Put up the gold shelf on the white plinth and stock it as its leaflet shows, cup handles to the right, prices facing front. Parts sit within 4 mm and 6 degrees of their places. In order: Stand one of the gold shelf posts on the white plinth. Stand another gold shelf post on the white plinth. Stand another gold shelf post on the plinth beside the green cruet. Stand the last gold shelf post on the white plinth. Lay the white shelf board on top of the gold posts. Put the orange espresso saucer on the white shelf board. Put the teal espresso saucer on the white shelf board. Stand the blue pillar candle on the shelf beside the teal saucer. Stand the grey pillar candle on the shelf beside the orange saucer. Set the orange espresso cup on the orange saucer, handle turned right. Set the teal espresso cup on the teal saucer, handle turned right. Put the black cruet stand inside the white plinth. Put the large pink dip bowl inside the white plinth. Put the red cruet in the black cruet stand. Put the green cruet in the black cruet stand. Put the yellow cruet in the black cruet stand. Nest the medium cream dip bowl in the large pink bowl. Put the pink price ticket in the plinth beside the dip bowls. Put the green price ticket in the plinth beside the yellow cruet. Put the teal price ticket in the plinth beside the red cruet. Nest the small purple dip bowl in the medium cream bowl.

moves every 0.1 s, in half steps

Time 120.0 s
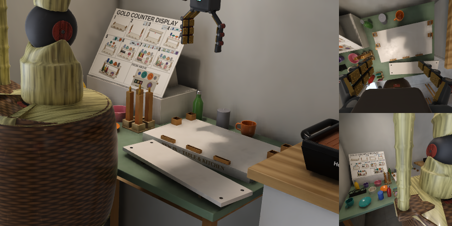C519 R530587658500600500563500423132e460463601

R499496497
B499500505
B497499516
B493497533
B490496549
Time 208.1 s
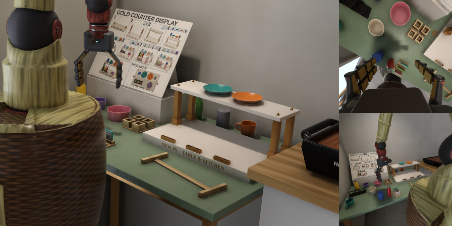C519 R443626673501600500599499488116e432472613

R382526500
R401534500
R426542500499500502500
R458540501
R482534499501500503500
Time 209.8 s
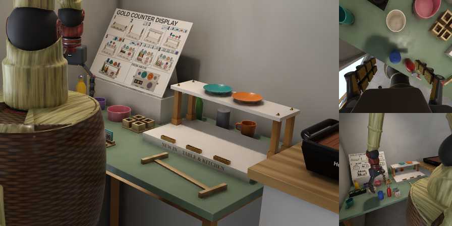C519 R424638673500600500599500488116e423478621

R502532497500500500460
R502544497500500500460
R501544498
R501542498
R500538496502500501460
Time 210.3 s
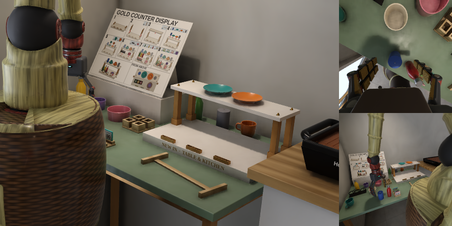C519 R424649674501600499599499488108e423485629

R500532496502500501460
R501526498502500501466
R501514498
hold
hold
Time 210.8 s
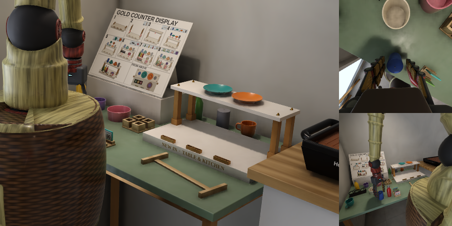C519 R424655674500600500599500488065e423489633

hold
hold
hold
R501498498500500500476
hold
hold
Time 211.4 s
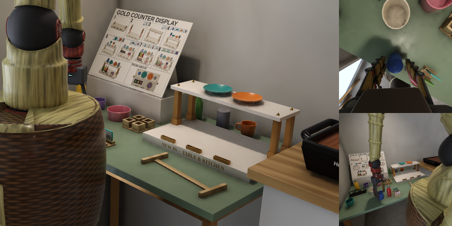C519 R424655673500600500599500488063e423489633

hold
hold
hold
hold
hold
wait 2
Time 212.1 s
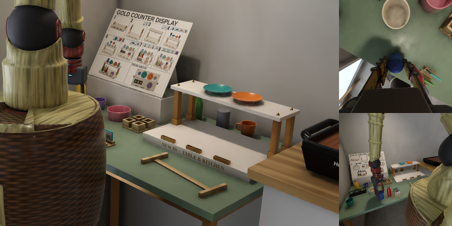C519 R424655673500600500599500488046e423489633

R502474497
R505450499
R526422504
R549410503
R581404508
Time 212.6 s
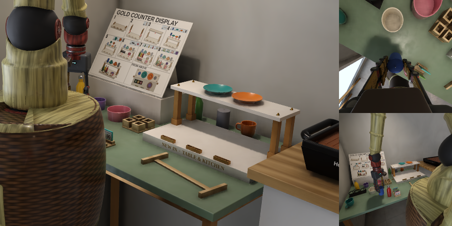C519 R429642674500600500599500488046e426480624

R605410511
R620420513
R627430517
R630436516
R633442515
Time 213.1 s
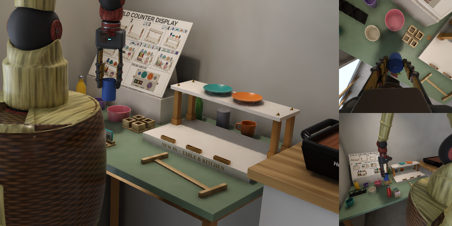C519 R458623678499600500599501488046e438473614

R635446514
R637448515
R637448515
R637448515
R637450515
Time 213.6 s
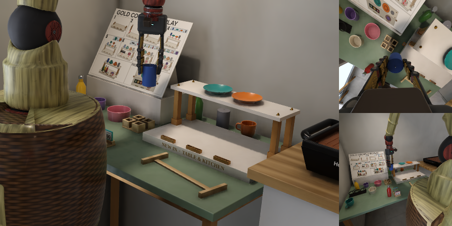C519 R492610683499600500599501488046e451473614

R637452515
R633456515
R622464514
R599484509
R573504506
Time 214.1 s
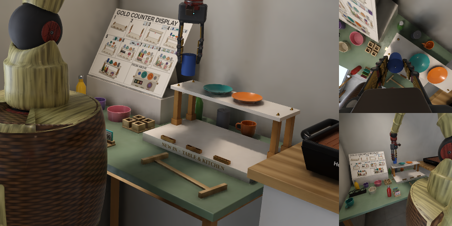C519 R524601687499600499599501488046e466479617

R542520504
R515524502
R500518500
hold
hold
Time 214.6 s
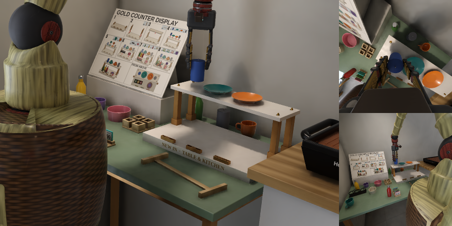C519 R530606688500600500599500488046e470483620

hold
hold
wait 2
R497494498
hold
R497496498
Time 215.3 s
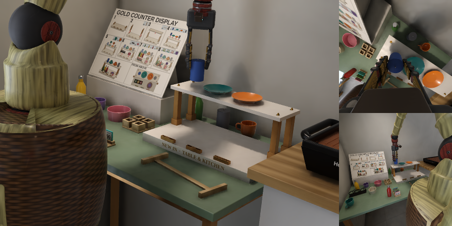C519 R530606688500600500599500488046e469483619

hold
hold
R498506499
R500516500
R500522500
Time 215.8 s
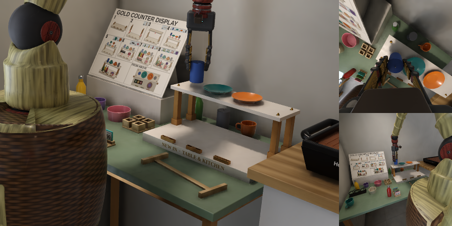C519 R529608688500600500599500488046e470484620

R500518500
R498514499
R498510496
R498504496
hold
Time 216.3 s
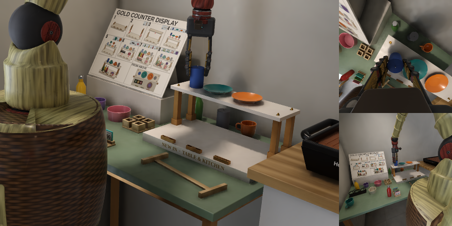C519 R530612688500600500599500488046e471486621

hold
R498500499500500500519
hold
hold
hold
hold
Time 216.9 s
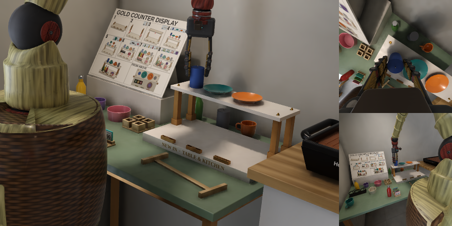C519 R530612688500600500599500488050e471486622

hold
hold
hold
hold
hold
R498476499
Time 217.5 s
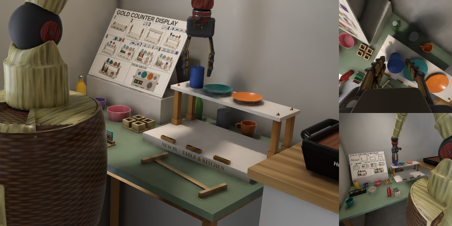C519 R530612688500600500599500488065e471486621

R498456499
R500442500
R506450501500504500500
R524462514500512500500
R543478525500520500500
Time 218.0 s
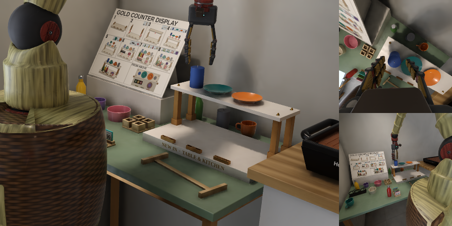C519 R532601689500600500599500484065e470483620

R566492538500530500500
R580504545500536500500
R579522544500536500500
R567540539501532498500
R552562530501526498500
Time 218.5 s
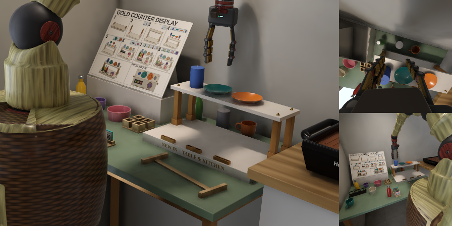C519 R548604700499600499591500459065e482498629

R540580523502520497500
R524594514501512498500
R514594508501506498500
R505590503501504498500
R500580500
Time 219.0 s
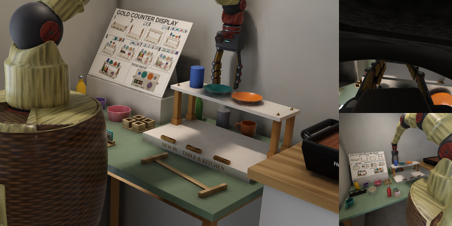C519 R557628705500600499585500447065e490515636

R497560498
R496538500
R497516501
hold
hold
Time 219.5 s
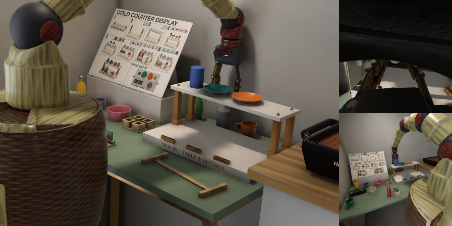C519 R557638705500600500585500447065e492520637

hold
hold
R497514498
R497530498
R497544498
R500542500
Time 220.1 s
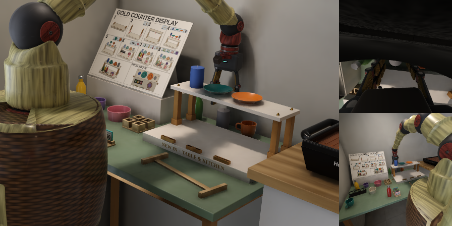C519 R557644705500600500585500447065e493524638

R497542498
R497538498
R497530498
R497526498
R497512498
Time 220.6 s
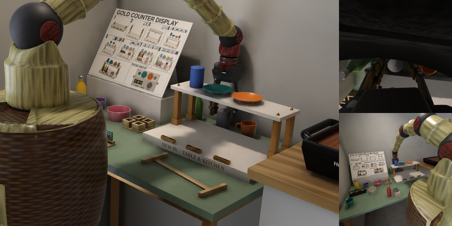C519 R557654705500600500585500447065e494530640

R497502498
hold
R498496499
R498496499500500500476
hold
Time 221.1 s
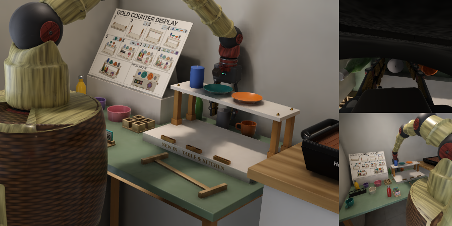C519 R557655705500600500585500447065e494531640

hold
hold
hold
hold
hold
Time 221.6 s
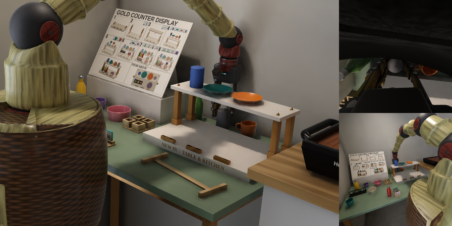C519 R557655705500600500585500447047e494531640

hold
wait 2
R497474498
R498448499
R499412502
R497390498
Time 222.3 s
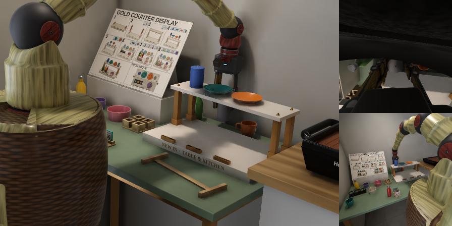C519 R557646705500600500585500447046e493525638

R500370493
R503360483
R513364461
R524376440
R535400409
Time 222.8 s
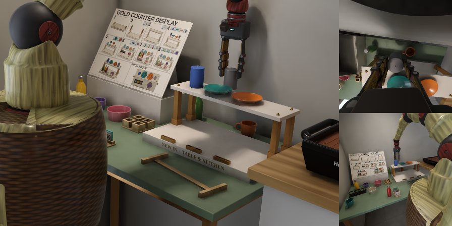C519 R561612696501600500585500447046e489505629

R543422391
R549450373
R551466370
R553482366
R552486368
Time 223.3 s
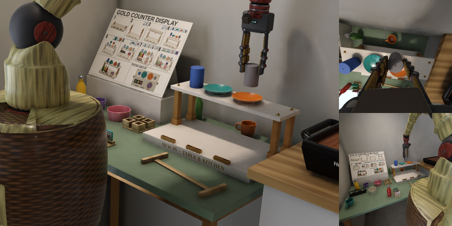C519 R573602667500600500585500447046e492494612

R548490371
R546492378
R539500398
R529508422
R515516455
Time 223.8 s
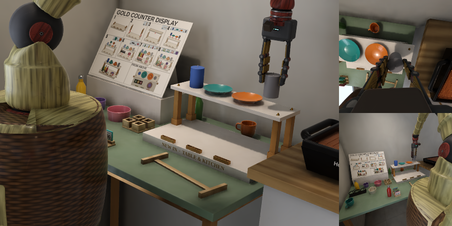C519 R586603638500600500585500447046e497492599

R505520480
R498514496
hold
hold
hold
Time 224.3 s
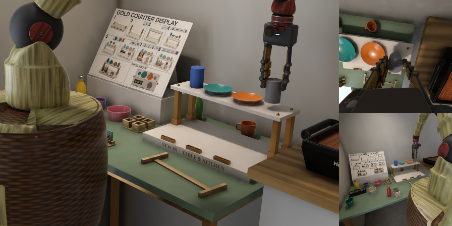C519 R586606637500600499585500447046e498493598

hold
R498506499
R498516499
R497522498
R497518498
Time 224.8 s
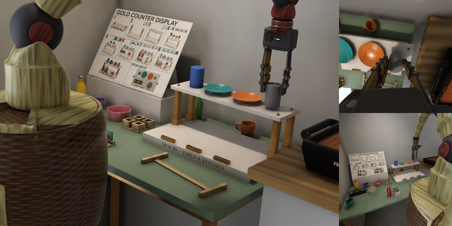C519 R586610637500600499585500447046e499494599

R497512498
R498508499
R498502499
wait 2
R497502501500500500520
hold
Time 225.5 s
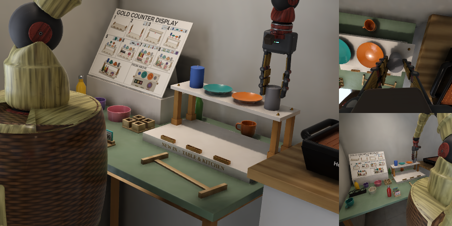C519 R586612637500600499585500447046e500496599

hold
hold
R497502498
hold
hold
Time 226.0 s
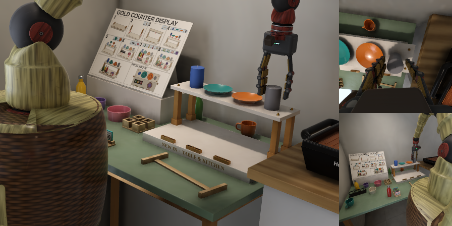C519 R587613637500600499585500447064e500496599

hold
hold
hold
R497474501
R497450501
R495434504501502498500
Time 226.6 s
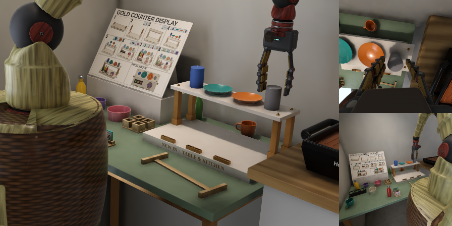C519 R587608637500600500585500447066e499494599

R491440511500506500500
R491460534500518500500
R491480559500530500500
R486506587500544500500
R480522604500554500500
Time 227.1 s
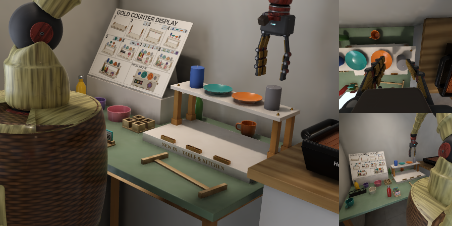C519 R585601648500600500572500431066e497493604

R478538617500560500500
R477550619501562498500
R479566606501556498500
R482580589503548499500
R486590568503538499500
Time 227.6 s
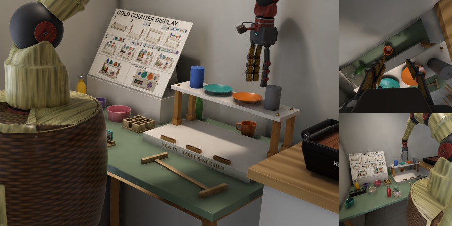C519 R580613675500600499534499406066e499508620

R489596549503528499500
R492596530501518498500
R494590518501510498500
R494570506
R498546499
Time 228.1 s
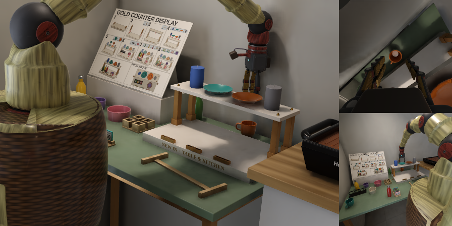C519 R578639685500600499515499401066e503524627

R498520496
hold
R497496498
hold
R497500498500500500503
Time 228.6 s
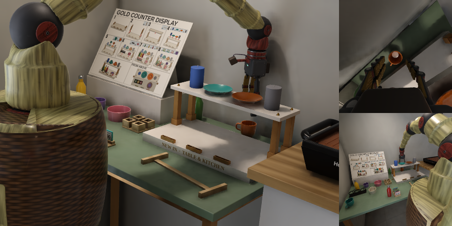C519 R578642685500600500515500401066e503525627

R498518499
R498538499501502498500
R497550498
R498546499
R497540498
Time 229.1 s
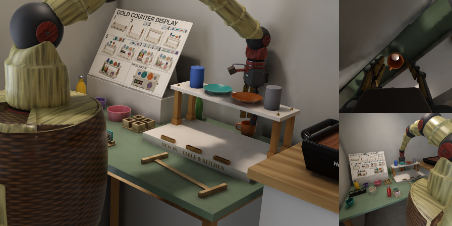C519 R578651685500600500514500401069e505531628

R497534498
R497518498
hold
hold
hold
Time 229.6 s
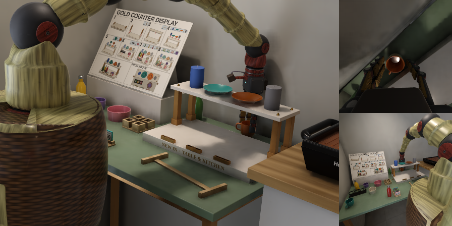C519 R578657685501600500514500401069e505534629

hold
hold
R498496499500502500481
hold
hold
hold
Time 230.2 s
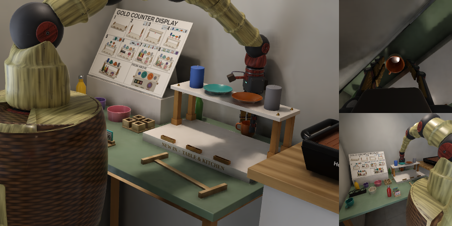C519 R578657685501600500513500401066e505535629

hold
hold
hold
hold
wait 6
R496474500
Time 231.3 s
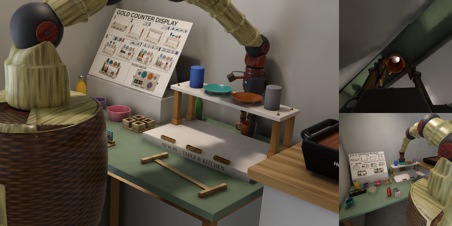C519 R578657685501600500513500401053e505535629

R496450500
R498420499
R498402496500498500500
R498382496500496500500
R496372495499490502500
